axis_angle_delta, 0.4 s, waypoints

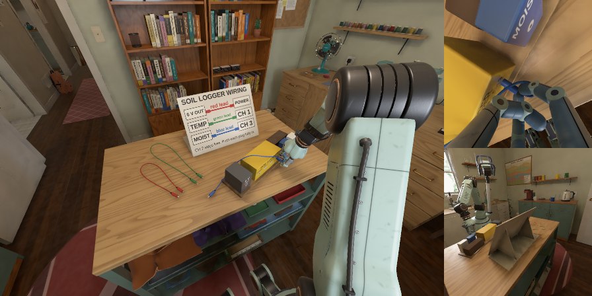R 377 -350 852, 32 7 -95, -93 -18 -33, 16, tips 0 28 102, 8 5 143, -8 6 143. Base. Camera 52 167 1413, 65 -38 -66, -51 -86 0

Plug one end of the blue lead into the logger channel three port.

position: 0.2 0.1 -0.2; rotation: 0.07 -0.94 0.33 0.2; gripper: 1.7; thumb: 0.0 0.0 0.0; index: -1.9 -0.8 -1.2; middle: 1.8 -0.9 -1.2
base: 0.0 0.0 0.0
